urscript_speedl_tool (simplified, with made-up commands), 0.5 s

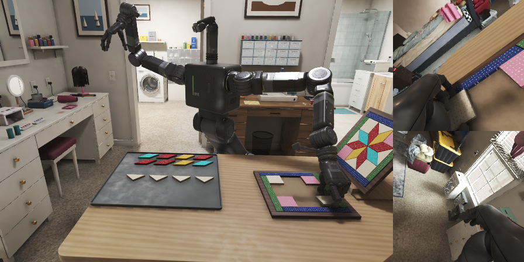R -433 39 1369, 0 100 0, -67 0 -74, 96, tips 15 -12 123, 21 106 124, 4 106 125, -13 107 122, -28 104 102. L 447 502 675, 0 99 -13, -1 13 99, 34, tips 15 -13 110, 15 -80 111, 7 -45 64, -10 -42 58, -22 -41 52. Base. Camera 514, 0 35 94, 100 -1 0

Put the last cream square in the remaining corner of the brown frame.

right: speedl(in_tool([0.000, 0.000, 0.000, 0.00, 0.00, 0.00]), a=5)
right: rq_move(0)
right: set_thumb([0.000, 0.000, 0.000])
right: set_index([0.000, 0.000, 0.000])
right: set_middle([0.000, 0.000, 0.000])
right: set_ring([0.000, 0.000, 0.000])
right: set_little([0.000, 0.000, 0.000])
left: speedl(in_tool([0.000, -0.008, -0.005, 0.00, 0.00, 0.00]), a=5)
left: rq_move(155)
left: set_thumb([0.001, 0.008, 0.010])
left: set_index([0.000, -0.008, 0.009])
left: set_middle([0.000, 0.000, 0.004])
left: set_ring([0.000, 0.002, 0.004])
left: set_little([0.000, 0.000, 0.000])
set_base([0.000, 0.000, 0.000])
